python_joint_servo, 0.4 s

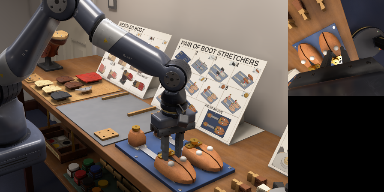R joints 57 49 66 0 65 44, 358 -459 77, 0 0 -100, -98 19 0, 30. Torso joints 456. Base. Camera -248 -1079 577, 59 72 -36, 78 -63 2
arm.servo_j([0.994, 0.849, 1.154, -0.001, 1.137, 0.771])
arm.gripper.move(0.030)
torso.move(0.456)
base.move(0.000, 0.000, 0.000)

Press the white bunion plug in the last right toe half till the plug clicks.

arm.servo_j([0.994, 0.814, 1.130, -0.001, 1.197, 0.771])
arm.gripper.move(0.068)
